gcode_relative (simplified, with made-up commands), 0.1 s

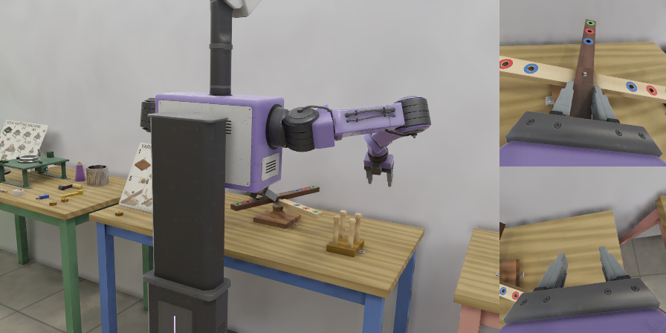R 613 -350 227, 57 1 -82, 1 -100 0, 61. L 558 69 114, 77 -33 -55, -39 -92 0, 36. Base. Camera -1079 -696 636, 86 46 -22, 47 -88 3

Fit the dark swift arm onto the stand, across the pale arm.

T2 G91 G1 X-0.2 Y-0.2 Z-1.5 A0.0 B0.0 C0.0 S24.8
